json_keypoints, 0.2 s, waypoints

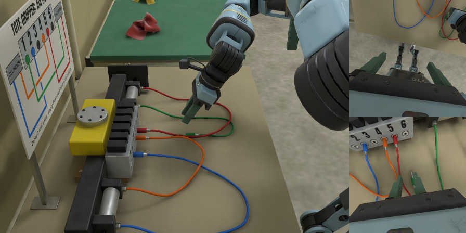R 528 -154 86, 50 1 -87, 2 -100 0, 28. L 309 66 377, 0 0 -100, 0 -100 0, 110. Camera 537 752 713, 2 -82 -57, -100 -2 -2
{"right": {"points": [468.5, -155.2, 190.2, 527.7, -129.9, 86.2, 528.7, -177.9, 86.1]}, "left": {"points": [308.8, 65.8, 497.2, 308.9, 0.7, 377.3, 308.9, 130.7, 377.2]}}

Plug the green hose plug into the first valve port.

{"right": {"points": [451.3, -164.0, 178.5, 510.3, -138.7, 74.3, 511.4, -186.7, 74.3]}, "left": {"points": [309.2, 65.8, 497.1, 309.2, 0.8, 377.1, 309.3, 130.8, 377.1]}}
